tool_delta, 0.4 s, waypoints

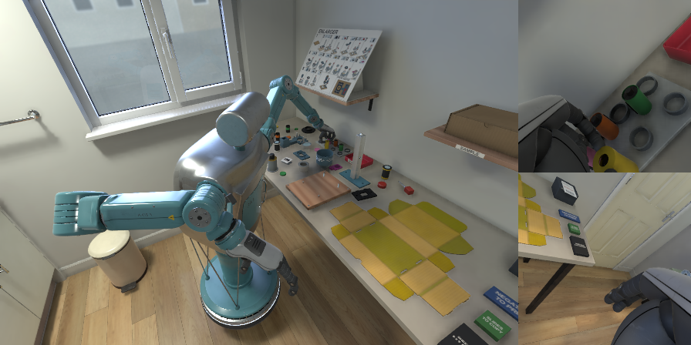R -26 499 311, 0 100 0, 92 0 -38, 96, tips 15 -12 123, 21 106 124, 4 106 125. L 356 738 1342, 0 100 0, -92 0 -39, 13, tips 17 -27 106, 18 -66 108, 7 -45 63. Base. Camera 1541, -5 57 82, 100 9 0

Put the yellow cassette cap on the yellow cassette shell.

R500500500 L500500507500500500487t501496498i501506498m500500500 B500500500
